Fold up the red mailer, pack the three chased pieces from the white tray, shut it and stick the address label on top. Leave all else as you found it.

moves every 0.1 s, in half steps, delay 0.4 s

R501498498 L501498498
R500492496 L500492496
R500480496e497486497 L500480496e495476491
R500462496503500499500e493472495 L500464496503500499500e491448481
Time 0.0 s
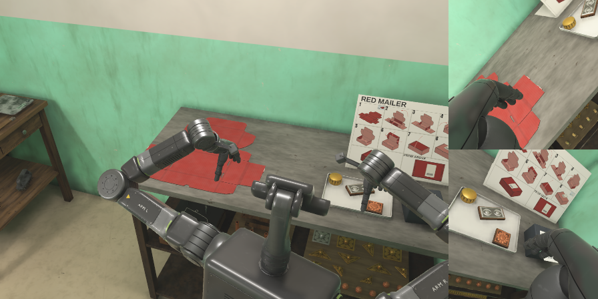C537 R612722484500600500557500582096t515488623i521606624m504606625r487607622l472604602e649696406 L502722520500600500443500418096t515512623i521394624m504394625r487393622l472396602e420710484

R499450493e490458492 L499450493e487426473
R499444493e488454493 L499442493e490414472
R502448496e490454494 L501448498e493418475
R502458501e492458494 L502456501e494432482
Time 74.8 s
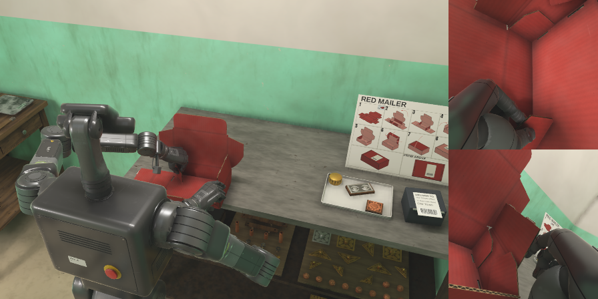C537 R493758522543576549550435557049t515504624i515591625m506544574r490540566l479539560e526753444 L453765568494595531403501476000t517460624i517449625m506455562r490457556l478458550e358702533

Ri500499500
Ri500499500
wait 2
R507500509497492501500e508500486
R510498517497484503500e515498474
R509494521493480506500e520492482
R506492522491482505500
R505492524491484505500i501501500
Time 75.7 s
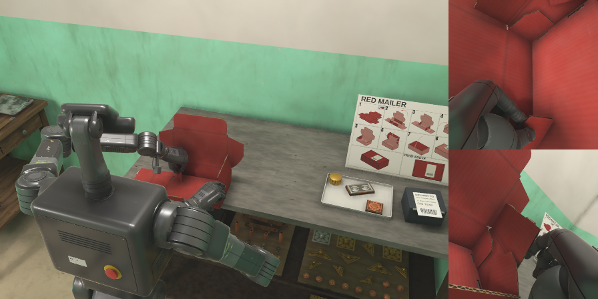C537 R493758522542576550549435558048t515504624i515590625m506544574r490540566l479539560e526753444 L453765568494595531403501476000t517460624i517449625m506455562r490457556l478458550e358702533

R505492524491486505500
R504494521492484503500
R504494521495484502500
R502494522497484503500t501501500i500501500
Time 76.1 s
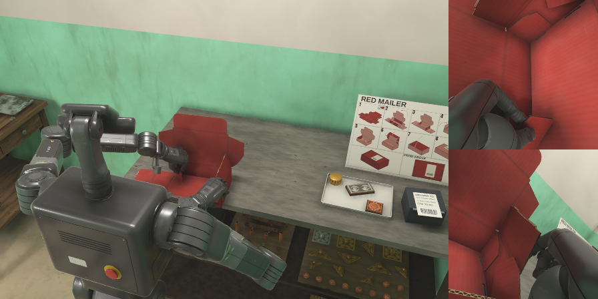C537 R494757526533580551543440567048t515503624i515589625m506544574r490540566l479539560e530751441 L453765568494595531403501476000t517460624i517449625m506455562r490457556l478458550e358702533

R502496522497484503500
R501498518490478503500
R497502512486470503500t502502500
R494504510481470503500e536460502 L500514496
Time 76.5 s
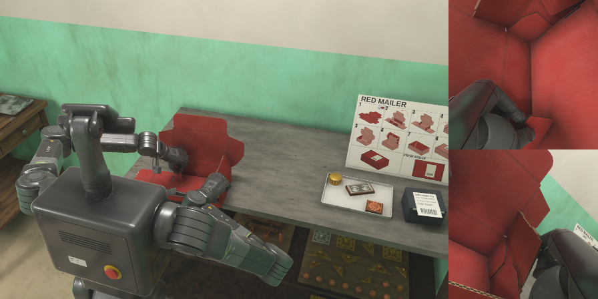C537 R494755531525583550537444574049t514502624i515590625m506544574r490540566l479539560e535747441 L453765568494595531403501476000t517460624i517449625m506455562r490457556l478458550e358702533

R493508512477472503500t501503500 L499508497
R492510514472476504500i503499500 L501502498
R493512512469480502500 L501496498
R495514511465486501500i504498500
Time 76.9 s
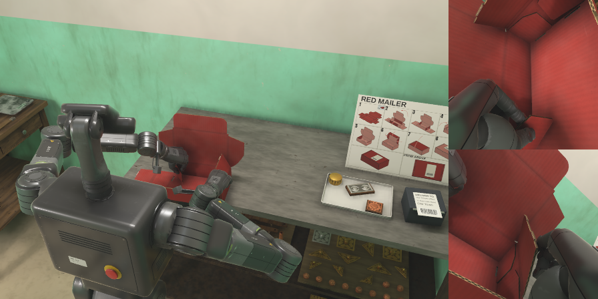C537 R494755533515587547524451584050t515502624i513591625m506544574r490540566l479539560e540742440 L453765568493595531403501476000t517460624i517449625m506455562r490457556l478458550e358702533

R499514508465490501500i503498501
R501508498475484498500
R505504489487476495500t500502501
R509504484496472494500i501497501
